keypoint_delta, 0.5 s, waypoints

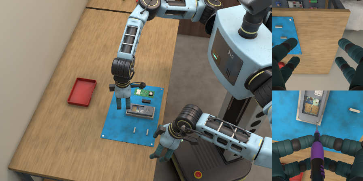R -53 1049 753, -1 100 -1, 7 -1 -100, 3, tips 19 -10 108, 19 9 108, -19 5 106, -19 -5 106. L 81 961 500, -35 94 7, -18 0 -98, 65, tips 19 41 131, 19 -41 131, -19 -41 131, -19 41 131. Base. Camera 1135, 0 79 62, 100 0 0

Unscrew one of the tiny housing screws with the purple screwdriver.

R502506500500500496500500504t500511491i500483484m500487488r500514488 L500500500499500496501500504t500500500i500500500m500500500r500500500
